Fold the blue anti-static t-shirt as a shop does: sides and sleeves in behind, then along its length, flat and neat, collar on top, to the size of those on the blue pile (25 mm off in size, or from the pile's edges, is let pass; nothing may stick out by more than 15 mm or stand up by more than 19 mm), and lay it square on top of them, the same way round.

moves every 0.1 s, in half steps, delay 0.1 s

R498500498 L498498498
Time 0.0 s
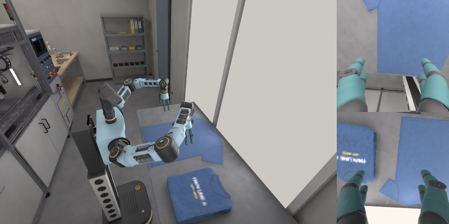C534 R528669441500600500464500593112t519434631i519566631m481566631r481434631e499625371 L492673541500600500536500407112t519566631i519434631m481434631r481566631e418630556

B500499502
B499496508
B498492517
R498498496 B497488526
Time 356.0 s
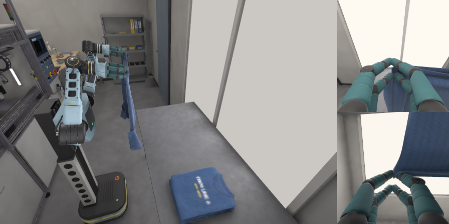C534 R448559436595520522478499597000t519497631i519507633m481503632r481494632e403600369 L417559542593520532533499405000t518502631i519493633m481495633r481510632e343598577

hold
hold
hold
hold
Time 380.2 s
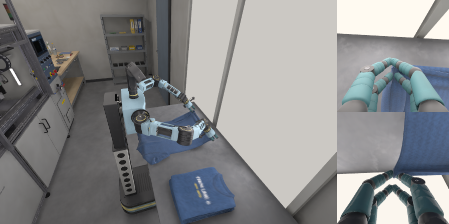C534 R599711481560579515477499597000t519497631i519507633m481503632r481494632e523642411 L568711587558579519533499406000t518502631i519493633m481495633r481511632e468641606

B536500501
B528500501
B519500500
hold
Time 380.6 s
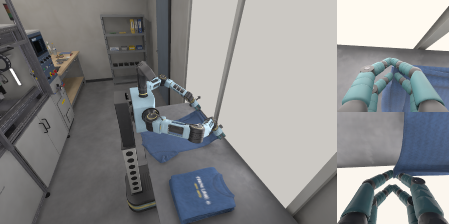C534 R613711486560579515477499597000t519497631i519507633m481503632r481494632e539642416 L582712591558579520533499406000t518502631i519493633m481495633r481511632e483640610

hold
hold
hold
hold
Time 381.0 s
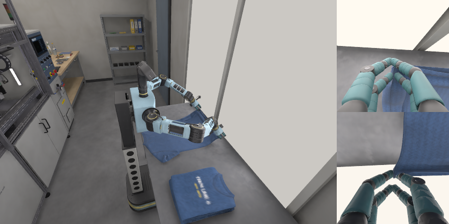C534 R612710485560578515477499597000t519497631i519507633m481503632r481494632e541642416 L581711591558579520533499406000t518502631i519493633m481495633r481511632e485640611

hold
hold
hold
hold
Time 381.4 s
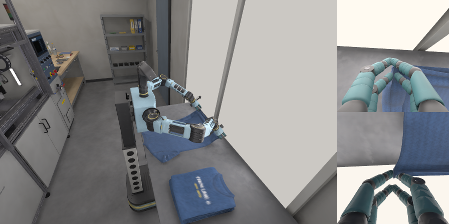C534 R613711486560579515477499597000t519497631i519507633m481503632r481494632e541642417 L582711591558579520533499406000t518502631i519493633m481495633r481511632e485641611

hold
hold
R498500500500500500500 L498500500500500500500
hold
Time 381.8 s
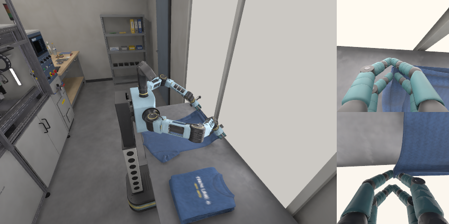C534 R613711486560579515477499597000t519497631i519507633m481503632r481494632e541642417 L582711591558579520533499406000t518502631i519493633m481495633r481511632e485641611

R498498498
hold
L498498502
hold
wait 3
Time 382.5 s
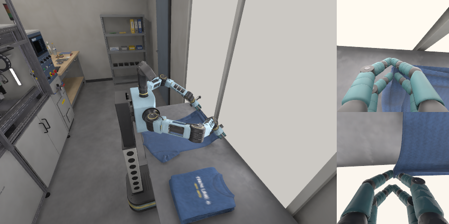C534 R613711486560578515477499597000t519497631i519507633m481503632r481494632e541642417 L582711591558579519533499406000t518502631i519493633m481495633r481511632e485641611

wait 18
R502504502 L500504506
R504510506 L505508512
R507514512 L509514516
R509518516 L509516520502502500500
R509520518498498500500 L509520520
